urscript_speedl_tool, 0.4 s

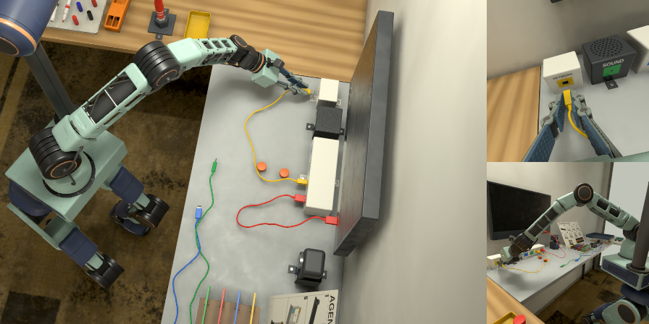R 232 1665 923, 78 61 -11, -15 0 -99, 14. Base. Camera 1721, 3 93 37, 100 -3 0

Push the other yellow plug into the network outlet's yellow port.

speedl(in_tool([0.019, -0.002, 0.029, 0.00, 0.00, 0.00]), a=5)
rq_move(255)
set_base([0.000, 0.000, 0.000])
